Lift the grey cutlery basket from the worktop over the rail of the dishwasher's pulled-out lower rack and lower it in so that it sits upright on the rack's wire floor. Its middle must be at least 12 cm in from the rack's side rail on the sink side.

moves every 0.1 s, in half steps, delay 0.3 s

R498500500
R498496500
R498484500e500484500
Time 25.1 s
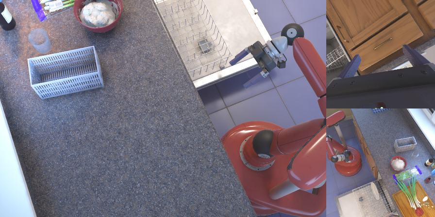C572 R570849396424548456531467411110e652841346

R500470500e500468500
R500456500e500456500
R500446500e498454500
R498446500e496454502
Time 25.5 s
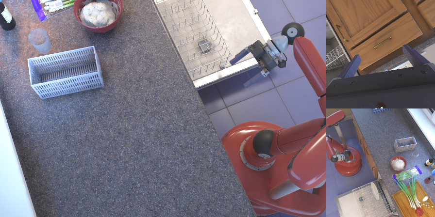C572 R570846396424548456531467411110e651840346

R498454500e498456502
R498460502e500458500
R498460502e500458500
R498458500e500458500
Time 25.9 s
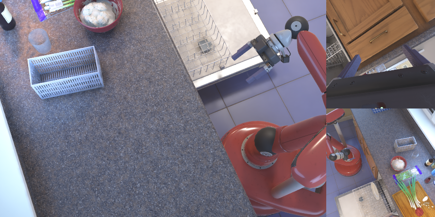C572 R570836396424548456531467411110e651830346

R498458500e500458500
R498460500e502458500
R498464500e502458500
R500476500e504464498
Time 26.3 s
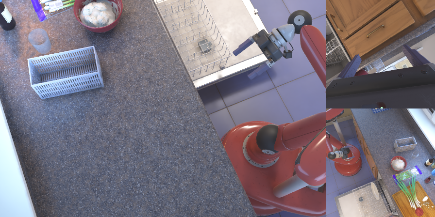C572 R570827396424548456531467411110e651821346

R500490500
hold
hold
hold
